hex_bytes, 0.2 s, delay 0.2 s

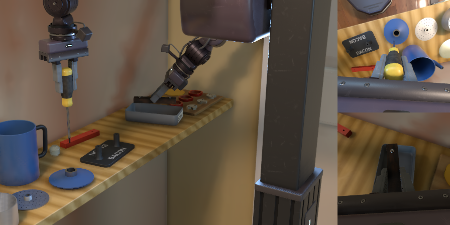R -42 571 1763, -67 74 3, 5 0 100, 24. L -251 402 1319, 0 100 0, -76 0 -65, 28. Base. Camera 1500, 0 33 94, 100 -1 0

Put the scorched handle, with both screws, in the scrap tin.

7E37FD81B800800800FFF800800800800800800FF9800800800
